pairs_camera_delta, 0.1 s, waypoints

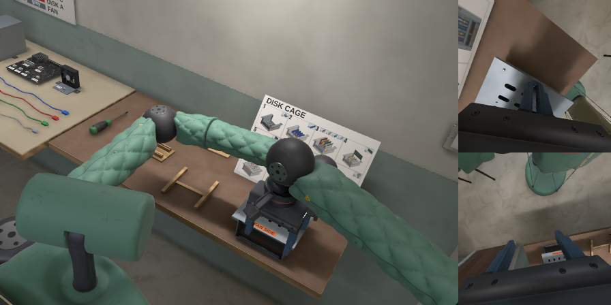R 82 179 919, -13 78 61, -85 -41 34, 80. L 223 213 1315, -13 79 61, -19 58 -79, 8. Base. Camera 1034, 13 -78 -61

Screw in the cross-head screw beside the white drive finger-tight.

R: position x=+0 y=+0 z=+0 rotation rx=+0.5 ry=-0.2 rz=-0.5 | L: position x=+0 y=+0 z=+1 rotation rx=+0.1 ry=-0.3 rz=-0.1 grip=+11 | base forward=+0 left=+0 turn_left=+0.0
